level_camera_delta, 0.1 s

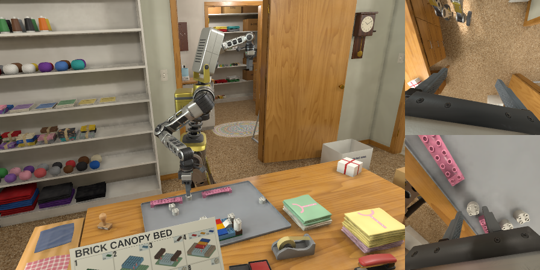R -105 743 1171, 0 100 0, -3 0 -100, 45. L 326 228 1939, 0 100 0, -1 0 100, 110. Base. Camera 795, -2 35 94, 100 4 0

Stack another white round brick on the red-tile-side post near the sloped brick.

R500512500 B500500500
